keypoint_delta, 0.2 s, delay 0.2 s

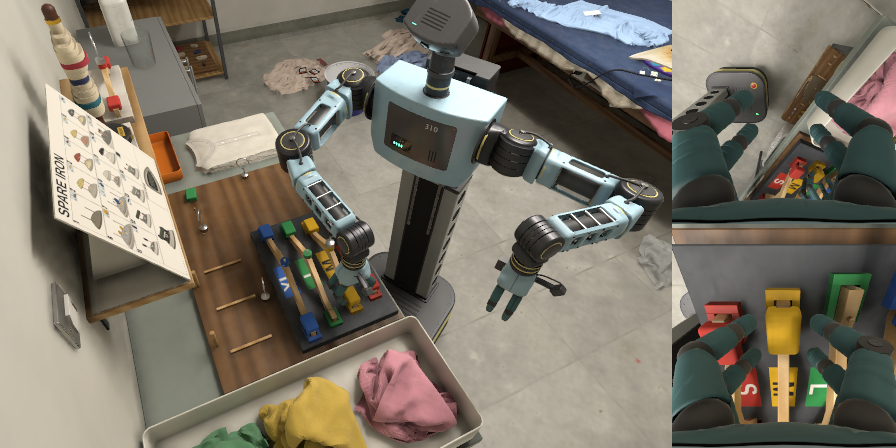R 57 1001 652, 0 100 1, -90 0 -43, 46, tips 19 -32 131, 19 31 130, -19 31 130, -19 -31 131. L 395 862 542, 0 100 0, -59 0 -81, 54, tips 18 35 131, 19 -35 131, -19 -34 131, -19 35 131. Base. Camera 1091, 1 75 66, 100 -2 0

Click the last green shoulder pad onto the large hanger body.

R489391509513499506489500495t500493500i500507501m500506501r500493500 L501500501497500495502500502i500499500m500500500r500500499 B500500500
